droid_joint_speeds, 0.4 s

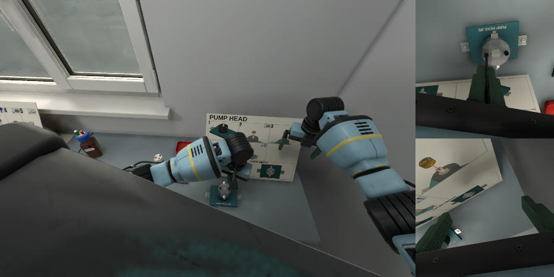R joints 68 8 -47 53 43 -97 29, 582 -147 205, 1 0 -100, 0 -100 0, 110. L joints 43 12 -53 92 36 -105 53, 405 59 130, 1 0 -100, 3 100 0, 4. Torso joints 518. Base. Head 22 48. Camera 83 30 721, 62 25 -74, 37 -93 0

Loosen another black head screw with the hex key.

[0.00, 0.00, 0.00, 0.00, 0.00, 0.00, 0.00, 0.00, -0.11, -0.06, 0.19, 0.07, -0.15, -0.13, 0.64, 1.00, 0.000, 0.000, 0.000, 0.000, 0.00, 0.00]
